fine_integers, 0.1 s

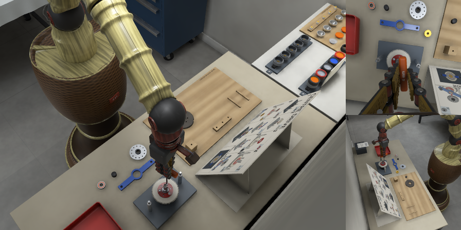R 672 -213 203, 0 -1 -100, -5 100 -1, 15. Base. Camera 908 -507 1039, -34 45 -83, 79 61 1
67199,-21282,20280,756,-31400,121,1479,0,0,0

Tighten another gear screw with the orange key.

67182,-21251,20881,6191,-30752,79,20,3,-5,-1
